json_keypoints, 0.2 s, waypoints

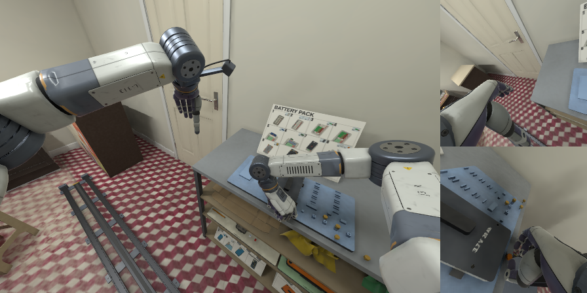R 389 -314 12, 0 0 -100, -80 -60 0, 12, tips 17 28 107, 18 67 108, 6 43 74, -10 40 66, -21 39 60. L 589 -40 341, 0 0 -100, -100 0 0, 96, tips 15 12 123, 21 -106 124, 4 -106 125, -13 -107 122, -28 -104 102. Base. Camera 135 -20 560, 79 -18 -58, -23 -97 0
{"right": {"points": [389.2, -314.4, 131.9, 402.1, -304.7, 11.9, 376.3, -324.3, 11.9], "thumb": [17.2, 27.6, 106.7], "index": [17.6, 66.6, 107.9], "middle": [6.4, 43.4, 74.2], "ring": [-9.5, 39.8, 65.5], "little": [-21.5, 39.2, 59.8]}, "left": {"points": [588.9, -39.6, 461.2, 530.9, -39.6, 341.2, 646.9, -39.6, 341.2], "thumb": [15.0, 12.0, 123.1], "index": [21.1, -105.7, 124.2], "middle": [4.0, -106.2, 125.3], "ring": [-12.6, -106.9, 121.5], "little": [-28.2, -104.4, 102.2]}, "base": [0.0, 0.0, 0.000]}

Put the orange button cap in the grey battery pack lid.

{"right": {"points": [389.4, -313.2, 124.3, 402.4, -303.5, 4.3, 376.4, -323.2, 4.3], "thumb": [17.2, 27.7, 106.7], "index": [17.6, 66.4, 107.9], "middle": [6.4, 43.4, 74.3], "ring": [-9.6, 39.9, 65.3], "little": [-21.2, 39.5, 59.5]}}
